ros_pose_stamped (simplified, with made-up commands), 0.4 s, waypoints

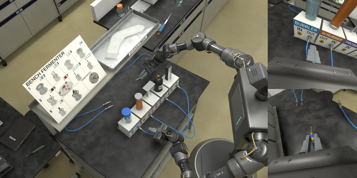R 693 -444 56, 65 45 -62, 57 -82 0, 13. L 596 6 96, 75 -46 -48, -49 -87 7, 0. Base. Camera 534 736 1659, 11 -55 -83, -99 -9 -7
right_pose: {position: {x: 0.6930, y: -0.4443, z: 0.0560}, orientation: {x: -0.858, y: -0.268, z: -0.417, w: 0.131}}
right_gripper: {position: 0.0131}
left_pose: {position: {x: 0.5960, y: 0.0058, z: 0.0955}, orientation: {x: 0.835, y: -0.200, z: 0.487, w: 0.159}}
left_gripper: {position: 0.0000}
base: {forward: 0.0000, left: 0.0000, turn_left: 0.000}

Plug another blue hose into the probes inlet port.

right_pose: {position: {x: 0.6937, y: -0.4425, z: 0.0561}, orientation: {x: -0.862, y: -0.264, z: -0.414, w: 0.128}}
right_gripper: {position: 0.0001}
left_pose: {position: {x: 0.5962, y: 0.0063, z: 0.0949}, orientation: {x: 0.836, y: -0.200, z: 0.487, w: 0.159}}
left_gripper: {position: 0.0001}
base: {forward: -0.0964, left: 0.0065, turn_left: -0.142}
